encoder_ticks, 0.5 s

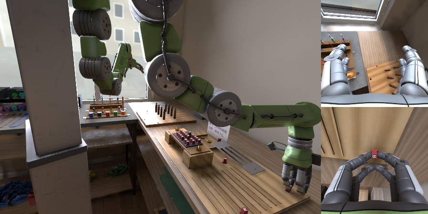R joints 31 12 39 40 138 105 124, 498 -498 42, -2 -17 -98, 99 -15 0, 10, tips 18 -13 147, 18 14 147, -18 8 147, -18 -8 147. L joints 42 0 42 99 146 107 -105, 498 571 352, 59 52 -62, 78 -57 26, 126, tips 18 74 147, 18 -74 147, -18 -74 147, -18 74 147. Torso joints 759. Base. Camera -149 -495 425, 64 72 -27, 75 -66 5
2405,2186,2488,2504,3617,3241,3464,10,18,-13,147,18,14,147,-18,8,147,-18,-8,147,2527,2052,2520,3171,3711,3271,848,126,18,74,147,18,-74,147,-18,-74,147,-18,74,147,759,0,0,2048

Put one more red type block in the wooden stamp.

2405,2165,2540,2519,3586,3305,3423,0,18,-5,145,18,3,143,-18,1,143,-18,-1,143,2528,2052,2520,3171,3712,3271,848,126,18,74,147,18,-74,147,-18,-74,147,-18,74,147,759,0,0,2048
